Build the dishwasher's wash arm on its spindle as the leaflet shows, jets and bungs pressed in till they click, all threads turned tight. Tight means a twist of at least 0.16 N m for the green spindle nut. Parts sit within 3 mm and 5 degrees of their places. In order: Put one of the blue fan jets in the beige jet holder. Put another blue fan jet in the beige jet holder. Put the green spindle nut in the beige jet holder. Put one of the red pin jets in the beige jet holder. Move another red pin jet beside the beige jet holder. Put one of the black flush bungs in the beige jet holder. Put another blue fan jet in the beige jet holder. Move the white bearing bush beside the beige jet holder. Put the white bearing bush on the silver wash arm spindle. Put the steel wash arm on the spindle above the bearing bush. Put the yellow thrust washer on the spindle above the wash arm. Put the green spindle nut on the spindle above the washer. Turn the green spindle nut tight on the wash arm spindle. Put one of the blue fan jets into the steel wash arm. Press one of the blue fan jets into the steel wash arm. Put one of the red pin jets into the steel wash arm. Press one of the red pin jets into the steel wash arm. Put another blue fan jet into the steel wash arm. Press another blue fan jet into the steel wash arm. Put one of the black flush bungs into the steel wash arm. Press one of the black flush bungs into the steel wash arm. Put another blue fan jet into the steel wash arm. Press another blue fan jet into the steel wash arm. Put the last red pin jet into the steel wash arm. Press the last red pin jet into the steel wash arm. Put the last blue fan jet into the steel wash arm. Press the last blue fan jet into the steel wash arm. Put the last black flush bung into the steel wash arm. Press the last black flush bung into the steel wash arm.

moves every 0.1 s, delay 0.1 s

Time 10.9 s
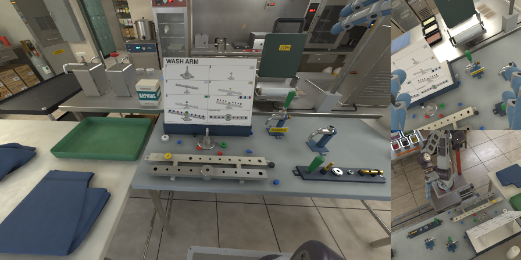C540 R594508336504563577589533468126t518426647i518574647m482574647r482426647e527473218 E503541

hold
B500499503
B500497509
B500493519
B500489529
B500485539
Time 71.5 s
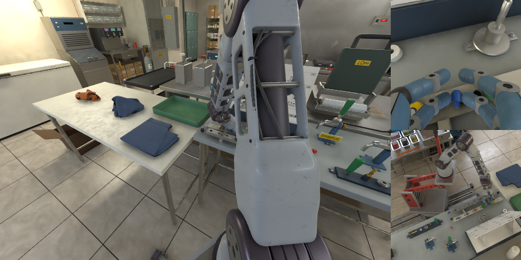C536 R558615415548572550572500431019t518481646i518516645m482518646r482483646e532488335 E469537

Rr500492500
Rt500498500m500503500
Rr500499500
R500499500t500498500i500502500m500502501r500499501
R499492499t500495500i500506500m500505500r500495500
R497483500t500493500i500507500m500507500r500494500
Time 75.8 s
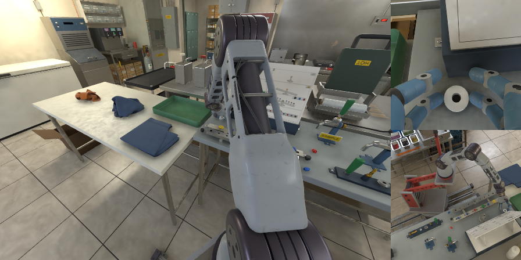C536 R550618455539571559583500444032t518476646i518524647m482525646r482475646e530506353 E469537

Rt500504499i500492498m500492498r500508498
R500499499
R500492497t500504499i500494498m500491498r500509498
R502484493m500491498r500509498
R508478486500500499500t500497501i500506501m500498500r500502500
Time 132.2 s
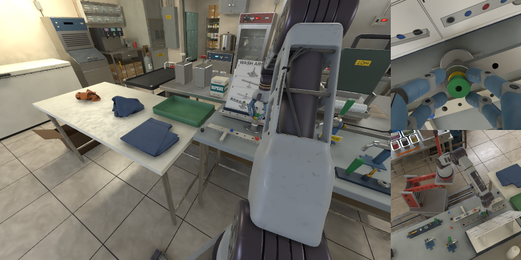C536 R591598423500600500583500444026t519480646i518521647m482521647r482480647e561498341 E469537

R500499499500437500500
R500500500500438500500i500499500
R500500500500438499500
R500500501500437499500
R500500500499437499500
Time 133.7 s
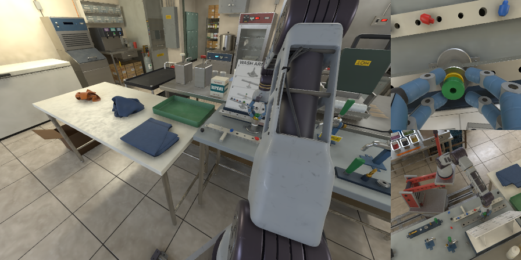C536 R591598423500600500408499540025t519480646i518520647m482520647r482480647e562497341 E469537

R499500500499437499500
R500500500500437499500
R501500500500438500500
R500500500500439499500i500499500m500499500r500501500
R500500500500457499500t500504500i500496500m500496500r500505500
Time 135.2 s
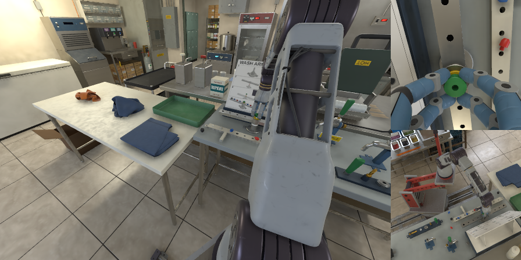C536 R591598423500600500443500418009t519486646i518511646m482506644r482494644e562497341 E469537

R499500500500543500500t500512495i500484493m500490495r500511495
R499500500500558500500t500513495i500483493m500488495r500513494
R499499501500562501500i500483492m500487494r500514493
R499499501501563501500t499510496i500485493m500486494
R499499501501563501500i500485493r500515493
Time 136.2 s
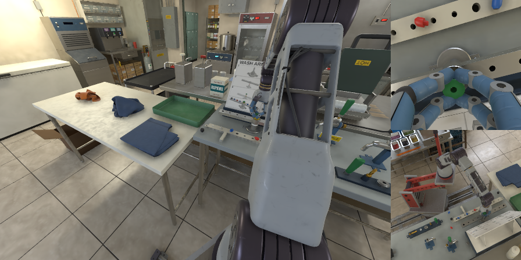C536 R591599423500600500444500583000t519491645i518505644m482505644r482494645e562498341 E469537

R498499499500563501500
R498500499500562501500t499508497i500489495m500489495r500512495
R497500499501562501500t499507497i500490495m500490495r500511495
R497500500501563501500t499506498i500491496m500490496r500510496
R496500500501563501500t499504499i500492497m500492497r500508497
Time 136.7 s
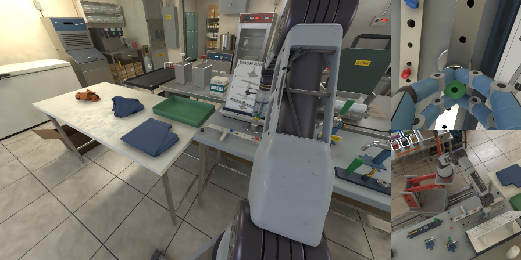C536 R591599423501600500549499587000t519493645i518506645m482506645r482495645e562497341 E469537

R496500501500563501500i500493497m500493497r500506497
R496500501500563501500t499502499i500495498m500494498r500504498
R497500501501563501500i500496498m500496498r500502499
R497500502501562501500t499500500i500497499m500497499r500501500
R497500502501562501500t500499500i500498499m500498499r500499500
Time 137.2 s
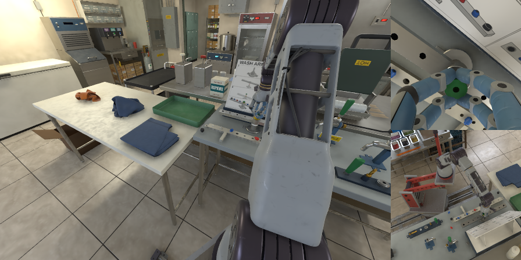C536 R591599422500600500600500495000t519493645i518508646m482508645r482495645e562497341 E469537

R498500502501563501500i500498499m500499500r500498501
R498500501501563501500i500498499r500497501
R498501501500563501500m500498500r500498501
R498501501500563501500t499501500i500495498m500496499r500501500
R498501500500561500500i500494498m500495498
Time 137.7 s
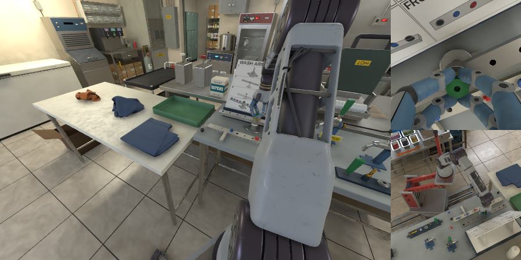C536 R591599423500600500540500408001t519492645i518510646m482509646r482495645e562498341 E469537

R498501500500543500500
R498501500500519500500i500495499r500501500
Rt500501500i500497499m500497499r500500499
Rt499500500i500498499m500498499r500499500
Rt499500500m500499500
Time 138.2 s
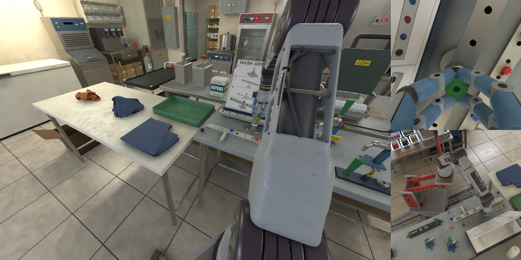C536 R591598423500600500492500400001t519492646i518508646m482508646r482494645e562497341 E469537

R498501501500500501500t500498500i500501500m500501500r500497501
R498501501500498501500t500493500i500506500m500506500r500492501
R497501501500480501500t500489500i500510500m500511500r500488501
R497500500500456500500t500490501i500511501m500511501r500489501
R497500500500441499500i500510501
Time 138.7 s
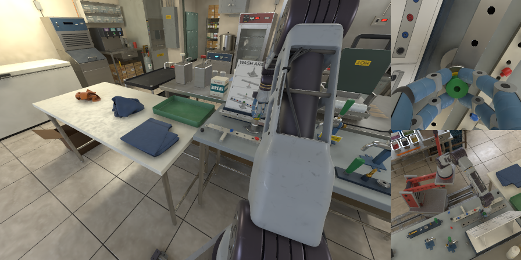C536 R591599423499600500510500400015t518484646i518515646m482515646r482486646e562498341 E469537

R499500500499437499500i500507500
R500500500499438499500i500502500m500501500r500498500
R500500500499438500500i500499500
R500500499500438500500i500498500
R500501500500437500500
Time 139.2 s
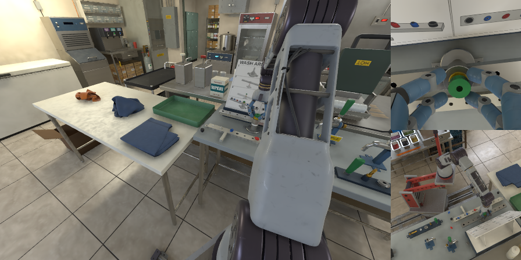C536 R590598423500600499593500464026t519480647i518522647m482520647r482480647e561498342 E469537

R500500500500437499500
R500500500500438499500i500499500
R500500500499438499500
R501500500499438499500
R500500500499437500500
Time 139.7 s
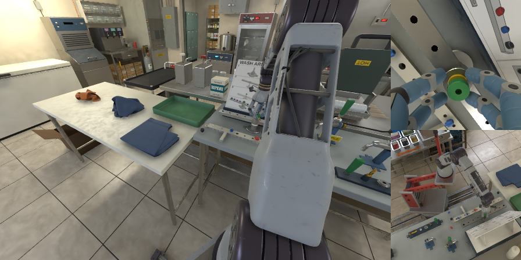C536 R590599423501600500574500567024t519480647i518520647m482520647r482480647e561497341 E469537

R500499500500437500500
R500500500500438500500
R500500500500438499500
R500500500499438499500
R500500500499437499500
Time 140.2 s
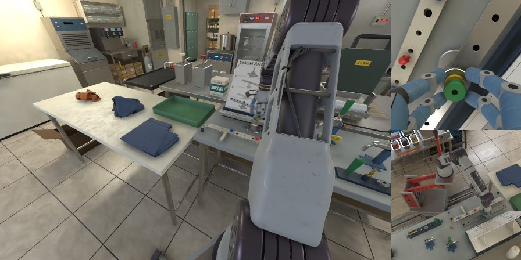C536 R590599423501600501473499596024t519480647i518520647m482520647r482480647e561497341 E469537

R500501500499437499500
R500500500500438500500
R500500500500438500500
R500500500500438499500
R500500500499438499500
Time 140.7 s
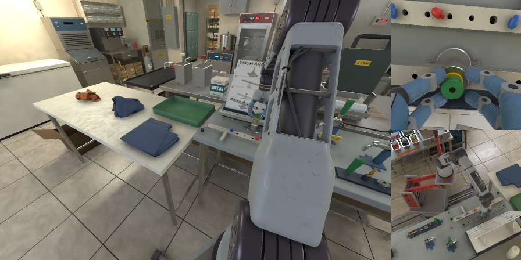C536 R591599423500600501402499519024t519480647i518520647m482520647r482480647e561497341 E469537

R500500500499437499500
R500500500500437499500
R500500500500439499500t500502500i500499500m500499500r500501500
R500500500500458500500t500505500i500495500m500496500r500504500
R500501500499481500500t500506500m500495500r500505500
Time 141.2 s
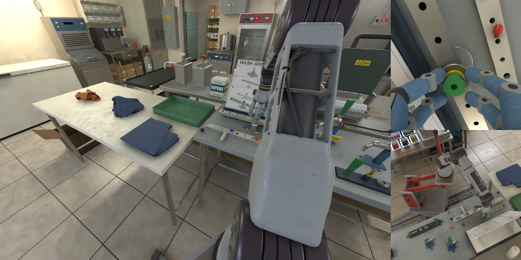C536 R591599423500600500437500422023t519481647i518520647m482520647r482480647e562497341 E469537

R500500500500496500500t500506500i500495500m500495500r500505500
Rt500501500i500495500m500495500r500505500
Ri500495500m500495500r500505500
Rt500500499i500499500m500495500r500505500
Rt500506498i500495498m500496498r500504498
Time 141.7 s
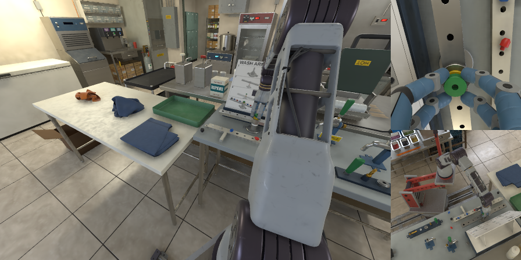C536 R590599423499600500444500417014t519484647i518514647m482512647r482487647e562497341 E469537

Rt500510496i500491496m500493496r500507496
hold
R500500500500502500500t500509497i500490496m500494498r500506498
R499499500500520500500t500510497i500488495m500494498r500506498
R499499500500543500500t500511496i500486494m500493497r500507497
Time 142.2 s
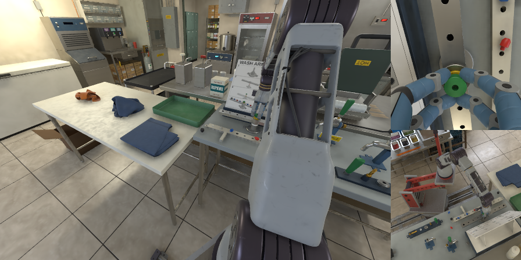C536 R591599423499600500441500419010t519487646i518512646m482506644r482493644e562497341 E469537

R499500500500558501500t500512495i500485493m500491496r500509496
R499500500501563501500t499514494i500484493m500490495r500511495
R499500500501564501500t499515493m500488494r500512494
R498499500500563501500t499515493i500485493r500513494
R498500500500563501500
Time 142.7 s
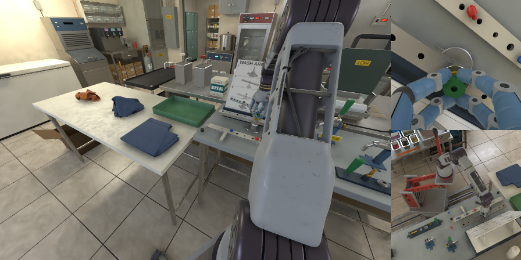C536 R591599423500600501400500508005t519488646i518508645m482505644r482494644e561497341 E469537

R498500500500563501500i500486494
R498499499500563501500i500487494
R498500499500563501500
R497500499500564501500
R497499499500564501500
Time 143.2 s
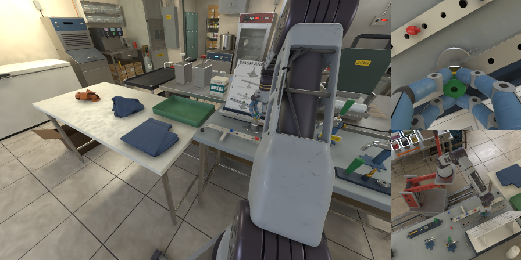C536 R591599423501600500463500593003t519489646i518508645m482505644r482494644e562498341 E469537

R496500500501563501500
R496500500501563501500
R496499500501563501500
R495499501500563501500
R495500501500563501500
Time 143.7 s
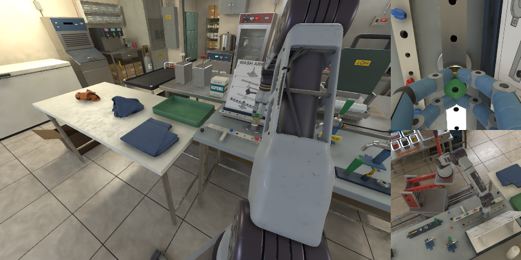C536 R591599422501600500566500575003t519490646i518509645m482506644r482495643e562498341 E469537

R496500502501563501500t500512495i500484493
R496499502501563501500
R496499502501563501500
R497500502501563501500
R497500502501563500500t499509495r500509495
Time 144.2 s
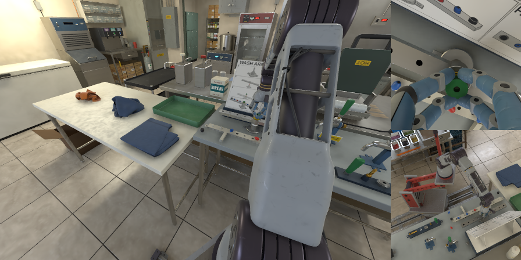C536 R591599422500600499597500474003t519492645i518511646m482507644r482496643e562498341 E469537

R497500502500564501500
R497500502500564501500t499508496i500484493m500487495
R497500501501563501500
R497500501501561500500t499510496i500483492m500486494r500510495
R497500501501543501500
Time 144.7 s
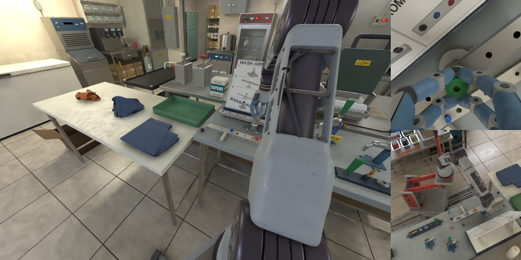C536 R591599423500600500520500402004t519491646i518510646m482507644r482496643e562498341 E469537

R497500501500520501500
Rt499510495i501484493m500488494r500509495
Rt499509495i501486493m500489495
Rt499508496i501488495m500491496r500507496
Rt500503499i500495498m500496499r500503499
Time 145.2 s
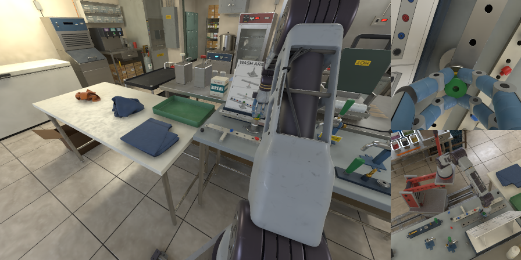C536 R591599423499600500492500400004t519490646i518510646m482506644r482495644e562498341 E469537

R497500501501499499500t500500501i500500501m500501500r500501500
R498499502501480499500i500501500r500499500
R498499502500457500500t500499500m500501500
R498500501499442500500i500499499m500501500r500499500
R498500501499438499500t500497500i500498499m500502500r500498500
R499500501500437499500t499493499i500501498m500507500r500493500
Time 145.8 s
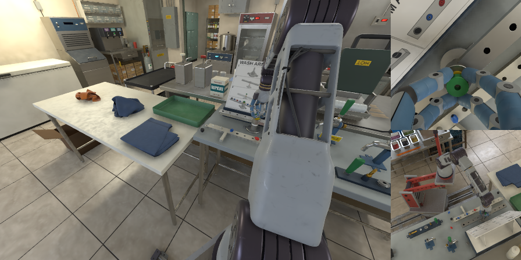C536 R591599423500600500550500414012t520489647i518517647m482509645r482493644e561497341 E469537

R499501501500437500500t499492500i500504498m500512501r500490501
R500500500500437500500m500513502r500490502
R500500501499437500500i500505500m500513502r500492502
R501500501500437499500i500502501m500511502
R500501500500438499500t500499500i500500501m500501501
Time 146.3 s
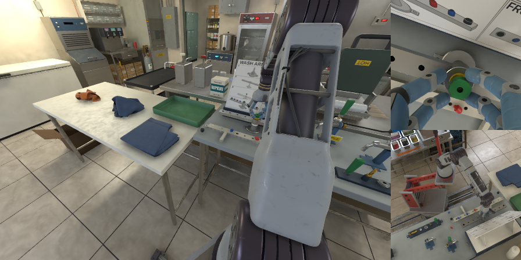C536 R590599423500600500600500507024t519481647i518521646m482523646r482482646e561498342 E469537

R500499499500438499500m500496500
R500500500499438500500
R500500500499437500500i500499500
R500500500499438499500
R500500500500438499500
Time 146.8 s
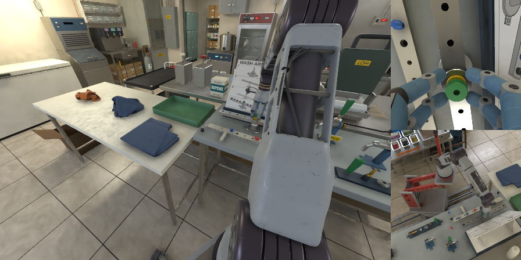C536 R590599423500600500538500592025t519480647i518520646m482521647r482481646e561498341 E469537

R500500500500438500500
R501500500499437500500
R500500500499438499500
R500500500500438499500
R500500500500438499500
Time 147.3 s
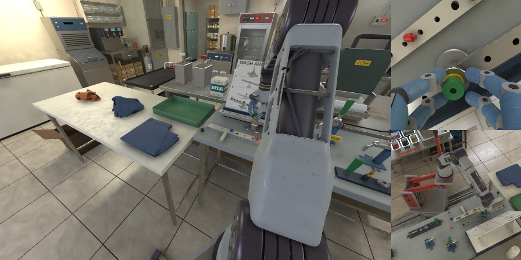C536 R590599423500600500435500576024t519480647i518520646m482520647r482480646e561497341 E469537

R500500500500437499500
R499500500499437499500
R500500500499438500500
R500500500499438500500
R500500500500438499500
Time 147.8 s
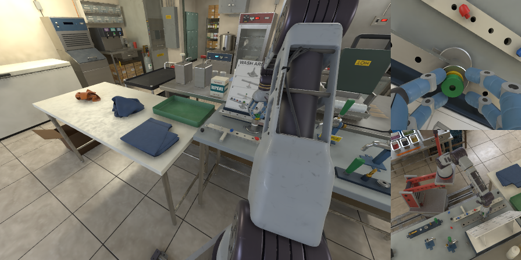C536 R590599423500600500403500476024t519480647i518520646m482520647r482480646e562498341 E469537

R500500500500439499500t500501500m500499500
R500500500500458499500t500504500i500496500m500496500r500504500
R500500500500481500500t500505500m500495500
Rt500505500i500495500m500495500r500504500
Rt499500500i500495500m500495500r500504500
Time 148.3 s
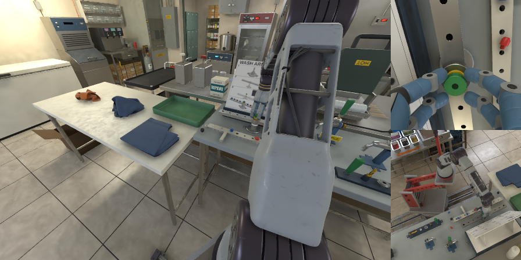C536 R590599423500600501443500418018t519483647i518517646m482517647r482483646e561497341 E469537

Rt500499500i500495500m500495500r500504500
Ri500500499m500495500r500504500
Ri500501500m500496500r500504500
Rt500505498i500494498m500496498r500504498
Rt500510496i500486495m500489495r500510495
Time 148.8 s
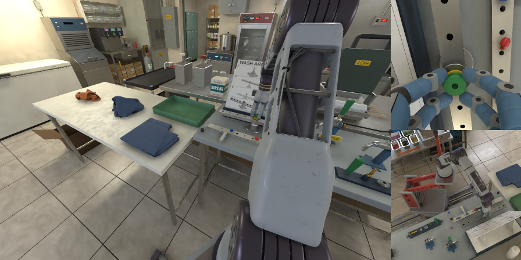C536 R590599423500600500443500418018t519482647i518516647m482511647r482489646e561497341 E469537

R500500500500502500500t500515494i500479491m500483491r500516492
R500500500500519500500i500480491r500514493
R500500501500541500500i500481492
R499499501500555501500t499510496i500482492r500512494
R499499501501559501500m500487494
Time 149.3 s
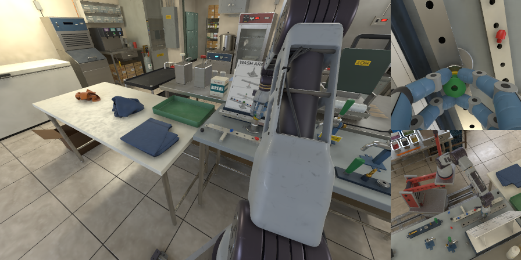C536 R591599423500600500417500444006t519488645i518509645m482505644r482494643e561497341 E469537

R499499501501560500500t499511496i500485493
R499499501500560500500
R499500501500560501500
R499500500501560501500
R499500500501560501500
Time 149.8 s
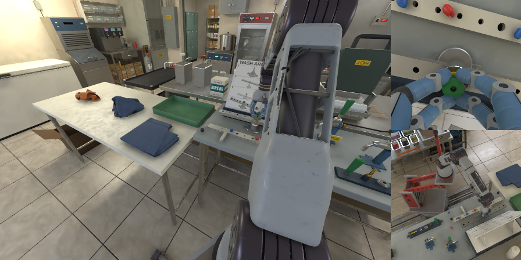C536 R591599423500600500410500544004t519487646i518507645m482505644r482494643e561498341 E469537

R498500500500560501500
R498500499500560501500t500513495r500514495
R497500499500559501500
R497500499501559501500
R496500500501560501500i500485493m500485493r500514493
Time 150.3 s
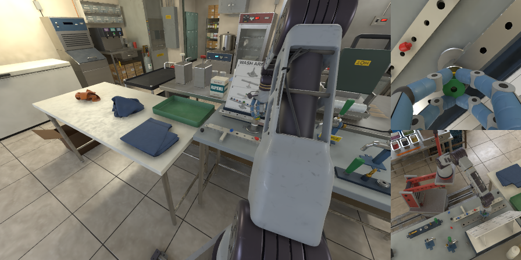C536 R591599423500600500493500600002t519489645i518507645m482505644r482494644e562498342 E469537

R496500500500560501500
R496500500500560501500
R496500501501560501500
R495500501501560501500
R495500502501560501500i500483492m500483492r500514493
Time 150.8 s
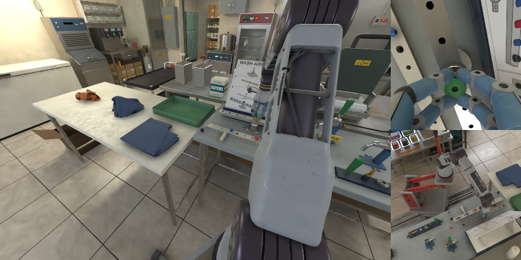C536 R592599423500600500583500555001t519491645i518508645m482506645r482495644e562498341 E469537

R495500502501560501500
R496500502501560501500
R496500502501560501500t499506497i500486493m500485493r500512494
R496500502501560501500i500487494m500486494r500511495
R496500502501560501500t499505498r500510496
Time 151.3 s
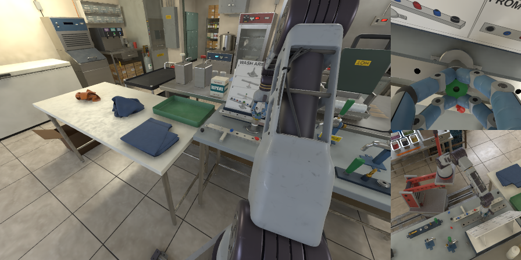C536 R591599422500600500589500455000t519493644i518507645m482506645r482495644e562498341 E469537

R497500502501560500500t499504498i500488495m500487495
R497500502501558500500m500488495r500509496
R497500502501540500500t499503498i500489495m500489495r500508496
R497501502501518501500t499502499i500490496m500490496r500507497
R497501502500505500500i500491496m500491496r500506497
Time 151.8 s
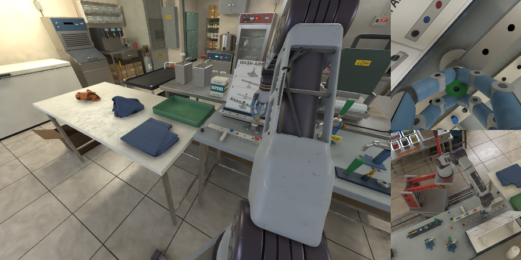C536 R591599423500600500523500403000t519493645i518508645m482507645r482495644e562498341 E469537

R497500502500501500500
hold
Rt499502499i500492497m500492497r500505498
Rt500501500i500497499m500497499r500502499
R497501502501499500500t500499500i500501500m500501500r500499500
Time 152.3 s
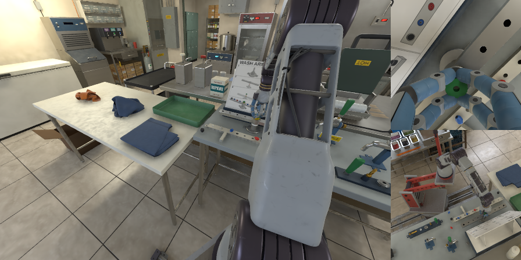C536 R591599423500600500521500402000t519493645i518508646m482507645r482495644e562498341 E469537

R497501502501482500500
R497501501500461500500t500498500m500501500r500499500
R497501500500449500500i500498499m500501500r500499500
R498501500500445500500t500497500i500498499m500503500r500498500
R498501501500444500500t499492500i500502498m500509500r500493500
